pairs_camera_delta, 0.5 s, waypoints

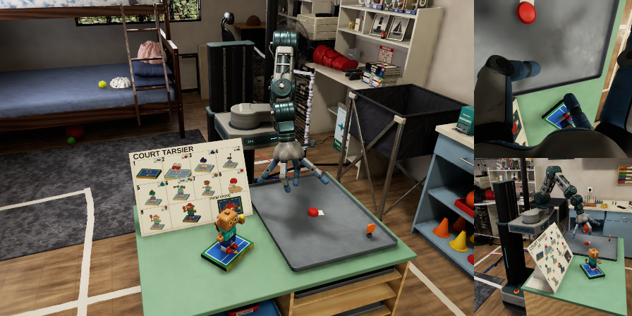R 196 96 1255, 12 98 17, -49 21 -85, 57, tips 0 -38 157, 123 0 139, 0 38 157, -124 0 138. Base. Camera 839, 0 -88 -47

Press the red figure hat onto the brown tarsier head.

position x=+82 y=+23 z=+79 rotation rx=-3.2 ry=-30.8 rz=-9.1 grip=+1 thumb thumb_x=+0 thumb_y=+0 thumb_z=+0 index index_x=+0 index_y=+0 index_z=+0 middle middle_x=+0 middle_y=+0 middle_z=+0 ring ring_x=+0 ring_y=+0 ring_z=+0 | base forward=+0 left=+0 turn_left=+0.0
